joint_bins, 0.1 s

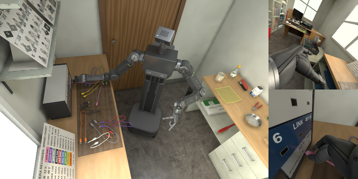R joints 11 32 57 59 -34 -62 111, 236 -805 60, 29 -52 -80, -88 -48 0, 1, tips 13 30 105, 14 49 106, 5 38 53, -8 36 47, -19 35 42. L joints -2 47 -21 128 3 -43 125, 501 180 201, 56 -74 -37, -76 -64 11, 61, tips 13 11 103, 13 -88 104, 5 -37 62, -8 -34 56, -18 -32 50. Torso joints 809. Base. Camera 1152 8 1282, -64 -12 -76, -27 96 8

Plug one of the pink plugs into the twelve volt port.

129 129 128 126 128 128 128 0 128 128 128 128 128 128 128 128 128 128 128 128 128 128 128 128 128 128 128 128 128 128 191 128 128 128 128 128 128 128 128 128 128 128 128 128 128 128 128 128 128 128
